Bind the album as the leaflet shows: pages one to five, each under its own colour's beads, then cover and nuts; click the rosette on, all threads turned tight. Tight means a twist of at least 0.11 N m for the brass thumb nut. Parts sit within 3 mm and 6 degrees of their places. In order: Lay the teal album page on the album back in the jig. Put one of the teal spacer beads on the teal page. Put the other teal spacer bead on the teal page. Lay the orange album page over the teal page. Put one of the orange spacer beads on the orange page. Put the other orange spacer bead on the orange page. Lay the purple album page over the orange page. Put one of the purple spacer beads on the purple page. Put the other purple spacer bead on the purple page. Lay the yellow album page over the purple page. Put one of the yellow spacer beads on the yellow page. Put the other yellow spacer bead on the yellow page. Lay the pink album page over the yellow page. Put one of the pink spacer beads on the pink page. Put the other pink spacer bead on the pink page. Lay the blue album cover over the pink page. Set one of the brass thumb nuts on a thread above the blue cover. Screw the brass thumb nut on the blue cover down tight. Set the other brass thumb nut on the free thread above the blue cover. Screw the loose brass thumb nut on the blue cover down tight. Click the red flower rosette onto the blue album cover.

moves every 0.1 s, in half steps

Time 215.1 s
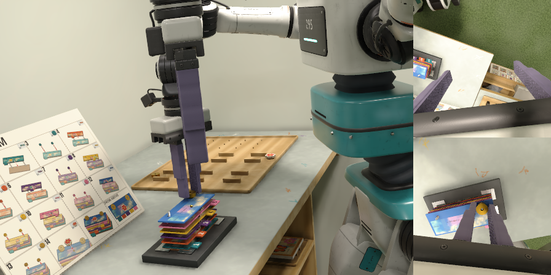C513 R480594517500600499578500562024e494505588 L490546426500600500509500400128e563477408

R498502500500608500500
R500502500500602500500
R500502500500564500500
R500502500500522500500
hold
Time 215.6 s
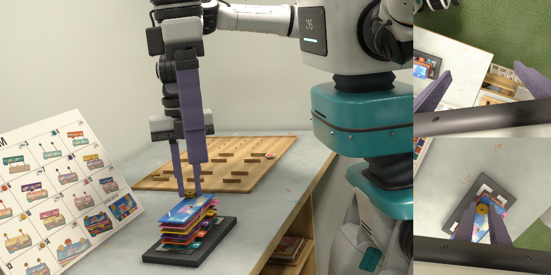C513 R480594517500600499600500508024e494503587 L490546426500600500509500400128e563477408

hold
R500502500500490500510
R500502500500476500509
R500502500500444500500
R500502500500414500500
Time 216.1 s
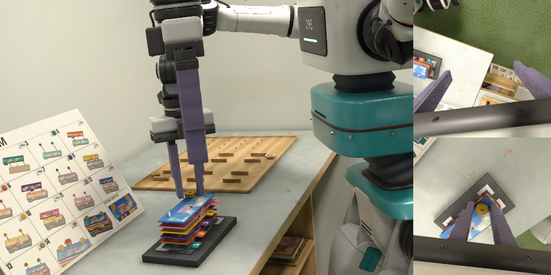C513 R480594517500600499593500537033e494503587 L490546426500600500509500400128e563477408

R498500500500400500500
R500498500500398500500
R500498502500398500500
R500498500500398500500
R500500500500400500500e500502502
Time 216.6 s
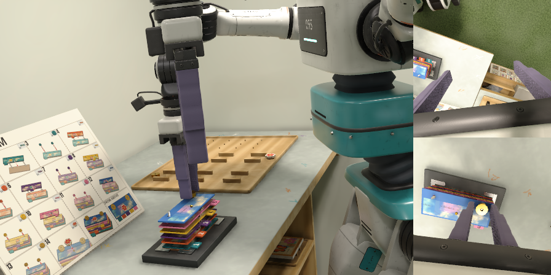C513 R479594517501600500522500597033e494507588 L490546426500600500509500400128e563477408

R500500500500400500500
R500500500500398500500
R500500500500398500500
R500500500500398500500
R500500500500398500500
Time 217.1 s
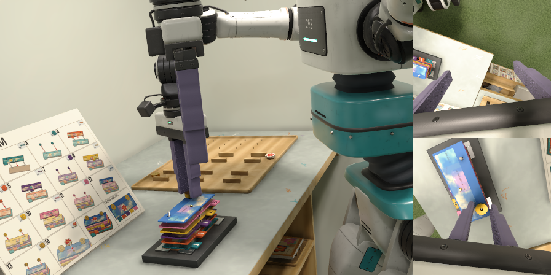C513 R480594517501600500432500574033e493509588 L490546426500600500509500400128e563477408

R500500498498398500500
R500500500498398500500
R500502502500398500500
R500500500500400500500
R500500498500400500500
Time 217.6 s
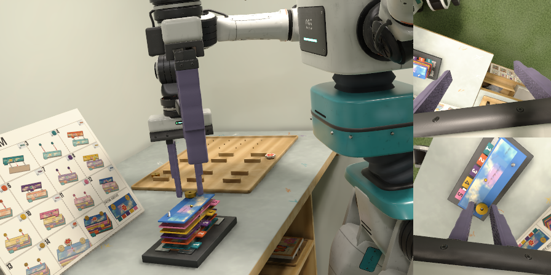C513 R479594517500600500401500487033e493511589 L490546426500600500509500400128e563477408

R500500500500398500500
R500500500500398500500e500498498
R500500500500398500500
R500500500500398500500
R500500500500400500500
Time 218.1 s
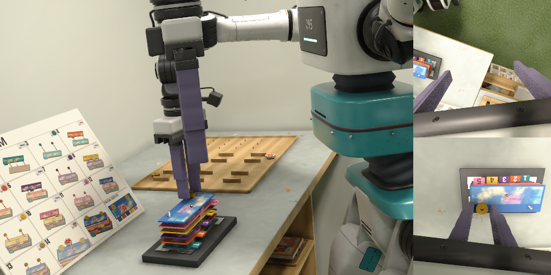C513 R479594517500600500455500411033e493512589 L490546426500600500509500400128e563477408

R500500500500400500500
R500500500500398500500
R500500500500398500500
R500500500500406500500
R500500500500442500500
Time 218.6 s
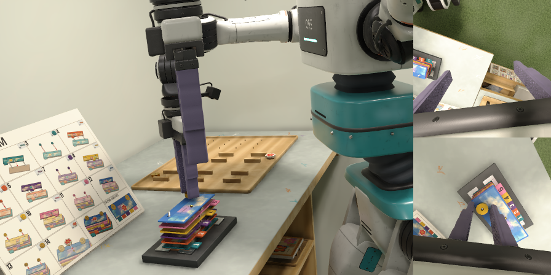C513 R479594517500600500542500409033e493514590 L490546426500600500509500400128e563477408

R500500500500480500500
hold
R500500500500500500500
hold
R500500500500502500479
R500500500500510500500
R500500500500522500500
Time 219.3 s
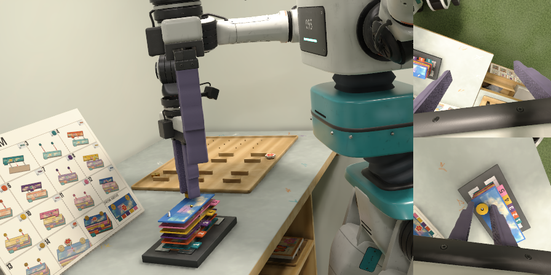C513 R479594517500600500543500410026e493514590 L490546426500600500509500400128e563477408

R500500500500556500500
R500502500500590500500
R500502500500606500500e500490496
R500502500500608500500
R500502500500608500500
